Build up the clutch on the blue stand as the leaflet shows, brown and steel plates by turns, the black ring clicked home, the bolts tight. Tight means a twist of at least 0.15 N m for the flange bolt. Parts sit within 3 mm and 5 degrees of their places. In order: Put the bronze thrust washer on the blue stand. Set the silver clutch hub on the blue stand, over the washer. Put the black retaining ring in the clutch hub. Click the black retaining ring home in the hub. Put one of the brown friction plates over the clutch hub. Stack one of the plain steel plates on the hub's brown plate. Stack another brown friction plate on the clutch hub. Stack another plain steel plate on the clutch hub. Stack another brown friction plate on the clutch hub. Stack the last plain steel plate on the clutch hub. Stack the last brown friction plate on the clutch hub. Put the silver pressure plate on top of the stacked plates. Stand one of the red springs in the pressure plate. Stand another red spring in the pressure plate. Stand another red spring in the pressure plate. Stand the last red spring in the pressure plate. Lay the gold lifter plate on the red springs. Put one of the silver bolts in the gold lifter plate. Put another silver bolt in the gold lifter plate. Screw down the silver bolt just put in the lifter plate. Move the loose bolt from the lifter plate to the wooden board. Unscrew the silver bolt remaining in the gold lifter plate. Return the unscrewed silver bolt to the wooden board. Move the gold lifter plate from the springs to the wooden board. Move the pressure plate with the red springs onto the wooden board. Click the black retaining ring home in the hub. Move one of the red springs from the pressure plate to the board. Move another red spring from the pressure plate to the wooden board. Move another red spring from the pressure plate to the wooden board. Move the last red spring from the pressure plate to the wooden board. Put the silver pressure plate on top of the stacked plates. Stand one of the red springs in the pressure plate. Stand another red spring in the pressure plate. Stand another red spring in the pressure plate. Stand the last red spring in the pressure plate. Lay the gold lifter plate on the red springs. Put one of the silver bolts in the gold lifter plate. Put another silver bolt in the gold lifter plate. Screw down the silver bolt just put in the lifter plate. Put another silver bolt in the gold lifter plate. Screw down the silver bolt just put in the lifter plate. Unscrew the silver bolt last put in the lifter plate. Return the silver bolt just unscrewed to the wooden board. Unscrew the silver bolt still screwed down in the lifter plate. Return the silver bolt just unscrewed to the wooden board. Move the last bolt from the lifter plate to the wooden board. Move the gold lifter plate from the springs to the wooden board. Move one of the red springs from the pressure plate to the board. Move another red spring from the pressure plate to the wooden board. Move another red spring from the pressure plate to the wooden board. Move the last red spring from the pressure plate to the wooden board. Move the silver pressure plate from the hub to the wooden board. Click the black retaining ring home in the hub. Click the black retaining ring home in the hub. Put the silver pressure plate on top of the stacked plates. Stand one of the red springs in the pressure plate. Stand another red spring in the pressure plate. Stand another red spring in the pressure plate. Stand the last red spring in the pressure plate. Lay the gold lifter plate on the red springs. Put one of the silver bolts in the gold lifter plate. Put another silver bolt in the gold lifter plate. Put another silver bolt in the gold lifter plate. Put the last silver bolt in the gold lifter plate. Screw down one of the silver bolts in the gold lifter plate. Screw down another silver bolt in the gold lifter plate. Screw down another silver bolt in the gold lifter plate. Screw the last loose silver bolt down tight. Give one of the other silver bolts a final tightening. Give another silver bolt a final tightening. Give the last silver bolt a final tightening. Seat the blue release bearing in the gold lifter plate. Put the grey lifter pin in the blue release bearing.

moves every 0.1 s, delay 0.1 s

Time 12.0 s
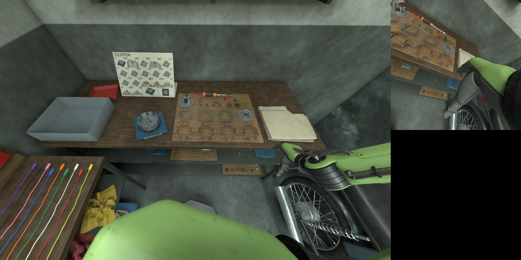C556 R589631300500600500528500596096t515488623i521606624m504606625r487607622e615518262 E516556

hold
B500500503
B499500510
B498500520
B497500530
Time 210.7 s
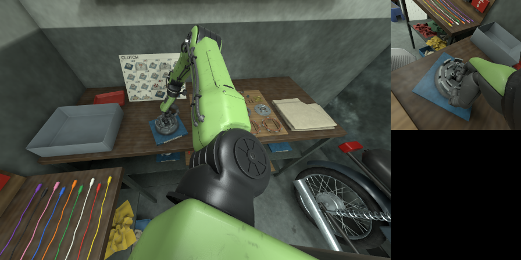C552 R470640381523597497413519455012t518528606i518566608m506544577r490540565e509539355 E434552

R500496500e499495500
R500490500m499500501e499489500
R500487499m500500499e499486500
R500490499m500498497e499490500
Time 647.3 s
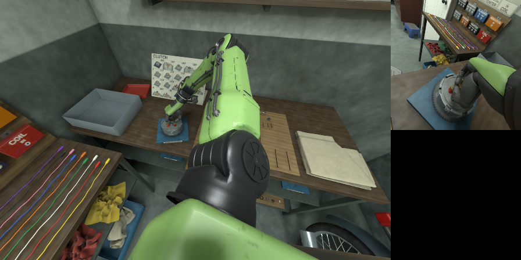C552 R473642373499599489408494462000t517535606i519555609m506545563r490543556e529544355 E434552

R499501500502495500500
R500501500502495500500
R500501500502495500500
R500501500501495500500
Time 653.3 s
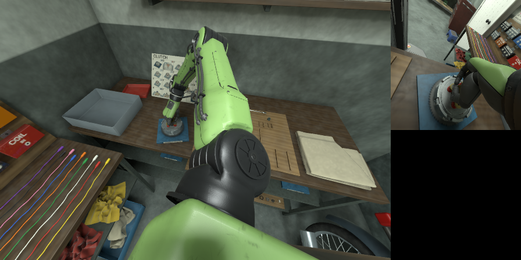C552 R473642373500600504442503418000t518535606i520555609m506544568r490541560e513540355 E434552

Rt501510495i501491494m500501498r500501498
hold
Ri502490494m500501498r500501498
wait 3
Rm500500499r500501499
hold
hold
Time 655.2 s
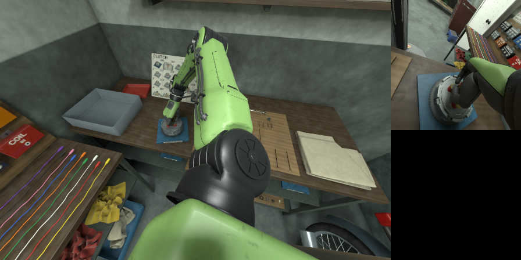C552 R473642373500600504442503418002t518534606i518557608m507545569r490542561e513540355 E434552

Rt499510496i502488495m500500501r500500501
Rt498506498i500491495
Rt498505498i497493496
Ri499492495
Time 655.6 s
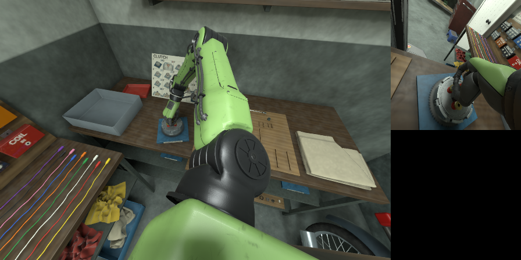C552 R473642372501600504442503418000t517542604i522552608m507545570r490542562e513540355 E434552

Rt499506497i500491494r500500501
Ri502491495m500500501
Rt500507497
hold
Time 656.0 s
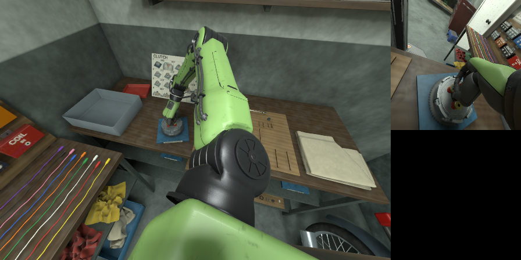C552 R473642372501600504442503418000t516542604i519552608m507544570r490542563e513540355 E434552

Rt500507497
Rt495495502i506500500
Rt492493501i508502500
Ri508503500
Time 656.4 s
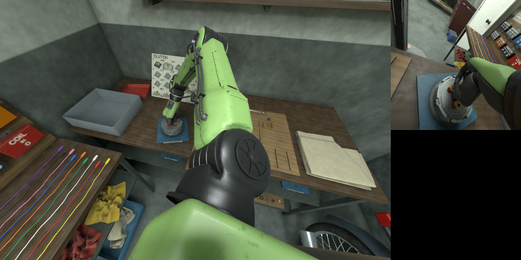C552 R473642372501600504442503418000t513541605i522553609m507545571r490542563e513540355 E434552

Rt498494501i503504500
Rt504496501i497505500
Rt508496501i493504500
Rt509497501i492503500
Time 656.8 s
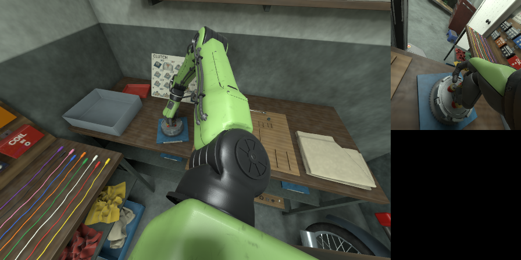C552 R473642373500600504442504418001t511535605i525558609m507545571r490542563e513540355 E434552

Rt506500500i495498499
Rt503505498i499492497
Rt501511496i501487495
Rt499511496i502487495
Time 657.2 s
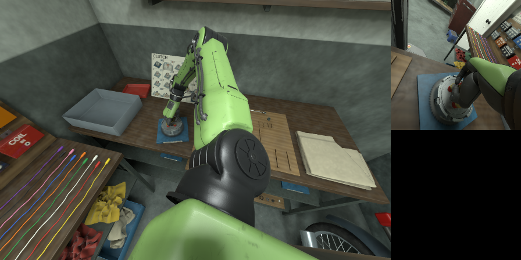C552 R473642373500600504442503418000t519536605i519555608m507545571r490542563e513540355 E434552

Rt498508497
hold
Rt499505497
Rt499506497
hold
Rt499507497
Ri501491496
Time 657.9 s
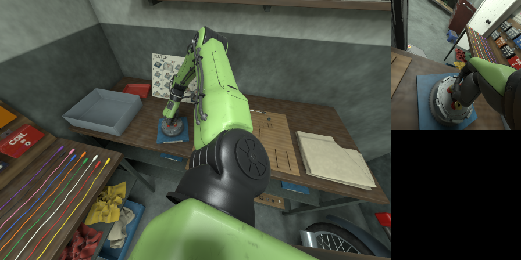C552 R473642372501600504442503418000t517542604i519552608m507544571r490542563e513540355 E434552

hold
Rt495496502i504500501
Rt494494502i502503501
R501500501500500500500t493492502i503506501
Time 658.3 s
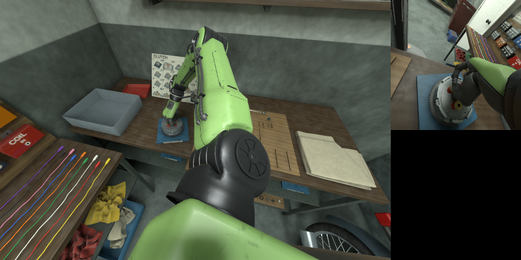C552 R473642372501600504442503418000t514543605i525550608m507545571r490542563e513540355 E434552

Rt496494501
Rt501495501i498504500
Rt506495501i494504500
Rt509496501i492504500
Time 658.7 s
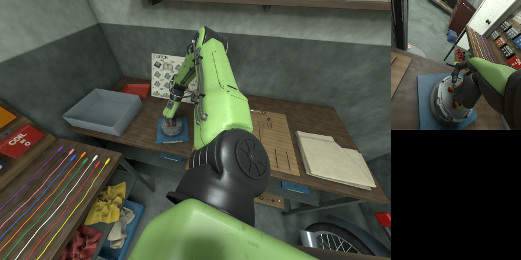C552 R473642373501600504442503418000t509537605i527556609m507545571r490542563e513540355 E434552

Ri494501499
Rt504503499i497495498
Rt502509497i501489496
Rt501512495i502486495
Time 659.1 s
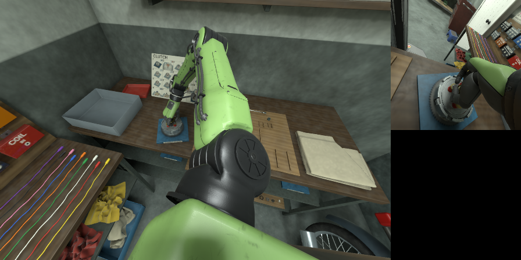C552 R473642372501600504442503418003t518534606i518558608m507545571r490542563e513540355 E434552

Rt499511495
R500500500t499512495i502488494
Rt499513494
hold
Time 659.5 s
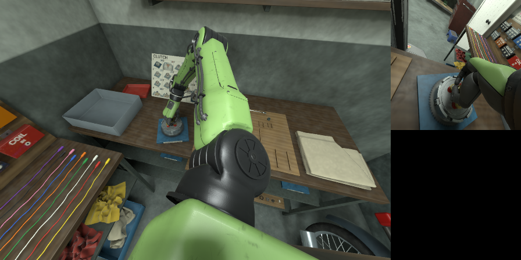C552 R473642373501600504442503418000t518534607i518555610m507545571r490542563e513540355 E434552

Rt499513493i502488493
Rt499514493
hold
Ri498487493
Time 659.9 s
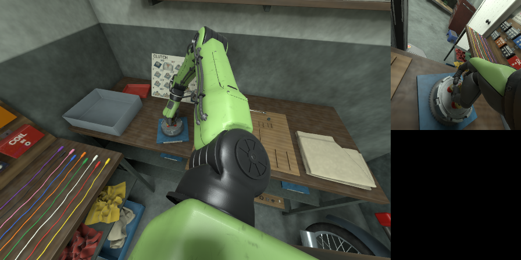C552 R473642373501600504442503418000t514535607i523554609m507545571r490542563e513540355 E434552

Rt503514494i496488493
Rt497501499i502499499
Rt496499499i505502499
hold
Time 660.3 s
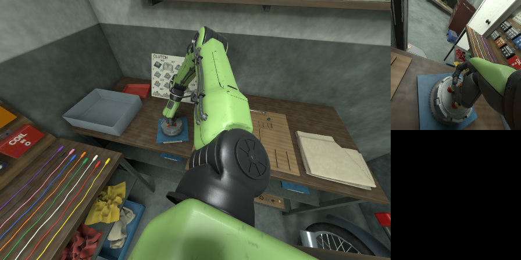C552 R473642373501600504442503418000t511537607i525553609m507545571r490542563e513540355 E434552

Rt499498499i500504500
Rt504497500i496504500
Rt507497500i492504500
Rt508497500i492503500
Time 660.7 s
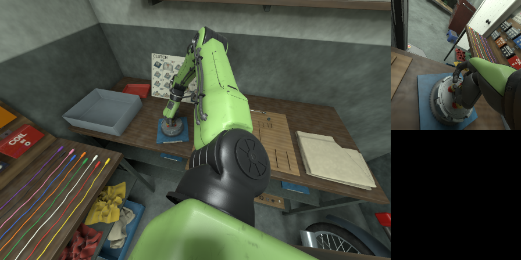C552 R473642372501600504442503418002t512534606i524558609m507545571r490542563e513540355 E434552

Rt505501499i496498499
Rt503507498i500491497
Rt501512496i502486495
Rt499511496i502488495
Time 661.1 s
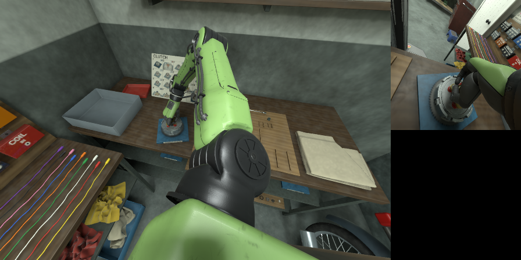C552 R473642372501600504442503418000t519537605i519555608m507545571r490542563e513540355 E434552

Ri502490495
Rt498505498i502491495
hold
Rt499505498
Rt499506497
hold
Ri501491496
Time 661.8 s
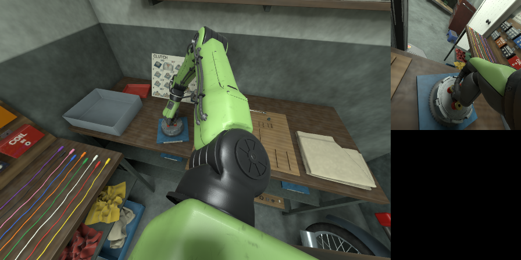C552 R473642372501600504442503418000t517542604i519552608m507544571r490542563e513540355 E434552

Rt499507497
Rt495496502i504500500
Rt493493502i502504501
Rt494491502i503506501
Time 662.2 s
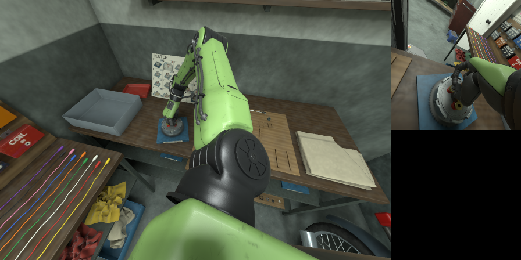C552 R473642372501600504442503418000t514544604i524550608m507545571r490542563e513540355 E434552

Rt497494501
Rt503495501i498505500
Rt507496501i493504500
Rt509496501i491503500
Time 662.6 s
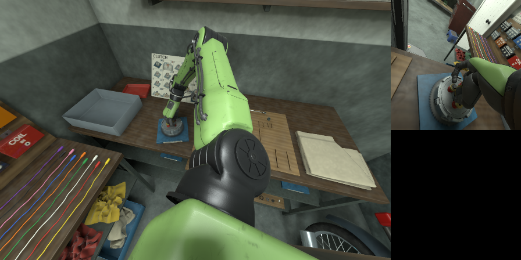C552 R473642373501600504442503418000t509536605i527556609m507545571r490542563e513540355 E434552

Rt506499500i494500500
Rt503505498i498494498
Rt502510497i502488496
Rt501512496i502487495
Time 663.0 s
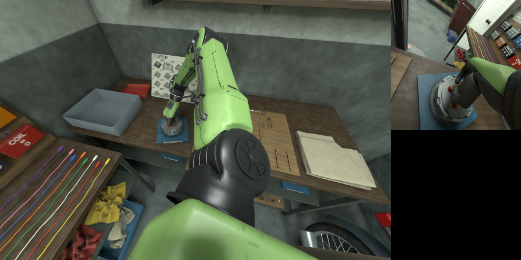C552 R473642372501600504442503418002t518534606i518557609m507545571r490542563e513540355 E434552

Rt499508497i502489495
Rt498505498
hold
Rt499505497
Rt499506497
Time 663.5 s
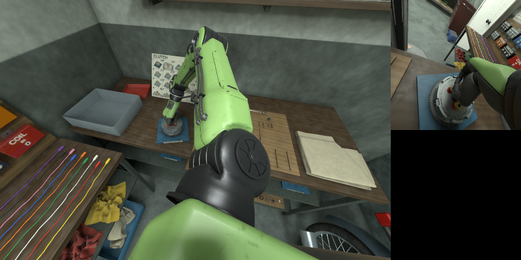C552 R473642372501600504442503418000t517542604i519552608m507545571r490542563e513540355 E434552

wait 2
Rt499507497i502491495
Ri502491496
Rt499502499i504495498
Rt495496501i507500500
Rt492492502i508503500
Ri504504500
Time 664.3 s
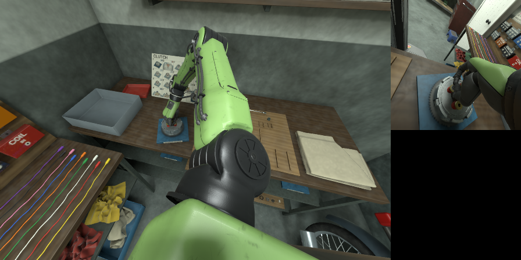C552 R473642372501600504442503418000t515542605i524552609m507545571r490542563e513540355 E434552

Rt499494501i499505500
Rt505495501i495504500
Rt508496501i493503500
Rt499500500i501500500
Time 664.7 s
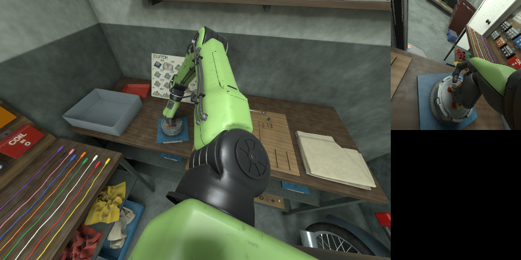C552 R473642373501600504442503418001t511535606i525557609m507545571r490542563e513540355 E434552

Rt499500500i500501500m500500502r500499501
Rt502499500i497503499m500499503r500498503
Rt505498500i494503499m500499503
R500500500t504498500i495503499
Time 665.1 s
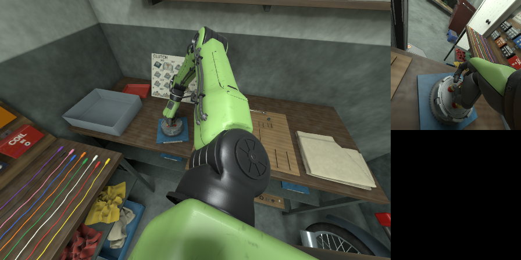C552 R473642372501600504442503418003t513534606i522560609m507544572r490541564e513540355 E434552

Ri498501500
R501501500
hold
R500500500
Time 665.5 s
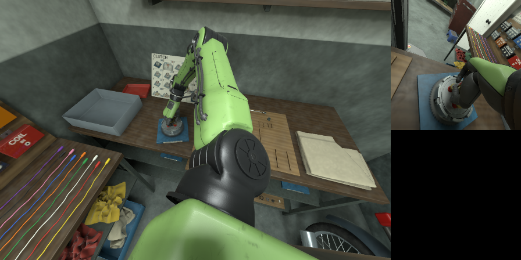C552 R473642373501600504442503418005t517532606i518562608m507543574r490540566e513540355 E434552

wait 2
Rt500505500i501495500
hold
Ri501495500
Rt500497500i500495500
